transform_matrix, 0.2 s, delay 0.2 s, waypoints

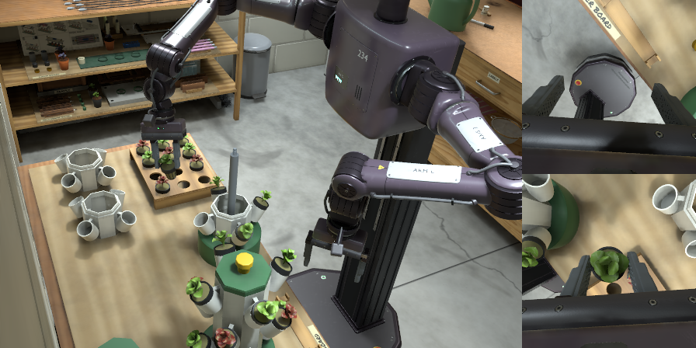R 552 -185 200, 3 33 -94, 84 -52 -16, 44. L 324 304 189, 0 0 -100, 69 -72 0, 110. Base. Camera 926 983 1138, -39 -68 -62, -89 44 8
right matrix: 0.544 0.839 0.029 0.552 0.786 -0.521 0.331 -0.185 0.293 -0.157 -0.943 0.200; gripper: 0.044
left matrix: 0.721 0.693 0.001 0.324 0.693 -0.721 -0.001 0.304 0.000 0.001 -1.000 0.189; gripper: 0.110
base: 0.000 0.000 0.000

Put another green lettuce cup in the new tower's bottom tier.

right matrix: 0.846 0.534 -0.014 0.555 0.522 -0.821 0.230 -0.076 0.111 -0.202 -0.973 0.225; gripper: 0.038
left matrix: 0.721 0.693 0.001 0.324 0.693 -0.721 -0.002 0.304 -0.001 0.002 -1.000 0.188
base: 0.000 0.001 0.000
